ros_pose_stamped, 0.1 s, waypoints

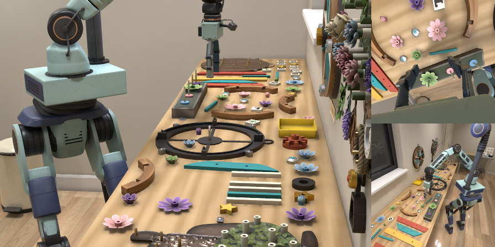R -13 565 931, 0 0 -100, 70 -72 0, 90. Base. Camera 1780 -581 1368, -83 47 -29, 50 86 -3
pose: {position: {x: -0.0132, y: 0.5652, z: 0.9306}, orientation: {x: 0.927, y: 0.376, z: 0.001, w: 0.000}}
gripper: {position: 0.0900}
base: {forward: 0.0000, left: 0.0000, turn_left: 0.000}

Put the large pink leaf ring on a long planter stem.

pose: {position: {x: 0.0739, y: 0.5957, z: 0.8906}, orientation: {x: 0.933, y: 0.361, z: 0.002, w: 0.000}}
